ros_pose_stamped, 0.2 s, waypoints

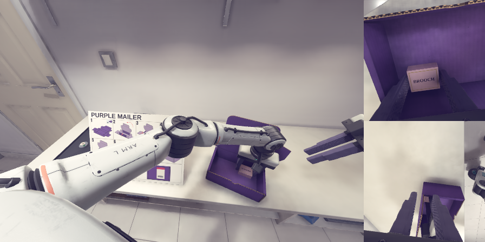R 590 -257 190, 0 44 -90, -100 1 1, 30. L 560 -92 19, 17 0 -99, -1 100 0, 62. Base. Head 26 38. Camera 148 38 556, 71 35 -62, 44 -90 0
right_pose: {position: {x: 0.5904, y: -0.2568, z: 0.1901}, orientation: {x: -0.684, y: 0.694, z: 0.162, w: 0.157}}
right_gripper: {position: 0.0301}
left_pose: {position: {x: 0.5601, y: -0.0923, z: 0.0194}, orientation: {x: -0.003, y: 0.996, z: 0.000, w: 0.086}}
left_gripper: {position: 0.0617}
base: {forward: 0.0000, left: 0.0000, turn_left: 0.000}
head: {pan: 0.454, tilt: 0.665}

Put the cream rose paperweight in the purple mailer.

right_pose: {position: {x: 0.5904, y: -0.2568, z: 0.1900}, orientation: {x: -0.684, y: 0.694, z: 0.162, w: 0.157}}
left_pose: {position: {x: 0.5601, y: -0.0923, z: 0.0444}, orientation: {x: -0.003, y: 0.996, z: 0.000, w: 0.086}}
base: {forward: -0.0001, left: 0.0000, turn_left: 0.000}
